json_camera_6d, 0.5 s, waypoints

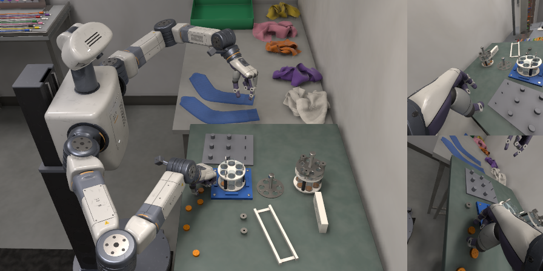R -11 180 1410, 6 74 67, 53 -59 61, 21, tips 15 22 124, 15 72 125, 6 44 74, -10 40 66, -22 39 60. L 152 -149 1534, 2 92 38, -79 -22 57, 23, tips 15 -21 124, 15 -74 126, 7 -43 74, -10 -40 66, -22 -39 59. Camera 1069, -4 -76 -65
{"right": {"position": [-0.011, 0.180, 1.410], "rotation": [-0.843, -0.321, 0.431, 0.534, -0.587, 0.608], "gripper": 0.021, "thumb": [0.015, 0.022, 0.124], "index": [0.015, 0.072, 0.125], "middle": [0.006, 0.044, 0.074], "ring": [-0.010, 0.040, 0.066], "little": [-0.022, 0.039, 0.060]}, "left": {"position": [0.152, -0.149, 1.534], "rotation": [-0.610, 0.316, -0.727, -0.792, -0.216, 0.571], "gripper": 0.023, "thumb": [0.015, -0.021, 0.124], "index": [0.015, -0.074, 0.126], "middle": [0.007, -0.043, 0.074], "ring": [-0.010, -0.040, 0.066], "little": [-0.022, -0.039, 0.059]}}

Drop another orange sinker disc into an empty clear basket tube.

{"right": {"position": [-0.010, 0.183, 1.413], "rotation": [-0.843, -0.320, 0.432, 0.535, -0.587, 0.608], "gripper": 0.014, "thumb": [0.015, 0.027, 0.124], "index": [0.015, 0.068, 0.125], "middle": [0.006, 0.044, 0.074], "ring": [-0.010, 0.040, 0.066], "little": [-0.021, 0.039, 0.060]}, "left": {"position": [0.152, -0.149, 1.534], "rotation": [-0.610, 0.316, -0.727, -0.792, -0.216, 0.571], "gripper": 0.023, "thumb": [0.015, -0.021, 0.124], "index": [0.015, -0.073, 0.126], "middle": [0.006, -0.044, 0.074], "ring": [-0.010, -0.040, 0.066], "little": [-0.021, -0.039, 0.060]}}
